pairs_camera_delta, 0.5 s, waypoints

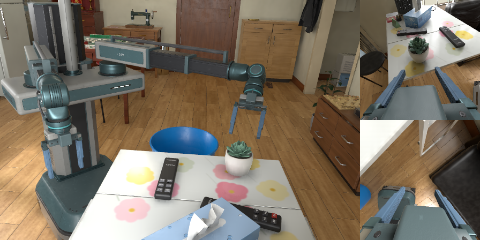R -350 150 871, -3 91 41, -76 24 -60, 80. L 219 42 955, -28 88 -40, -94 -16 29, 80. Camera 1239, 3 -91 -40

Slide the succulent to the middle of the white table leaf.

R: position x=-2 y=+45 z=+19 | L: position x=-2 y=+42 z=+19 rotation rx=-1.0 ry=-0.4 rz=+0.0
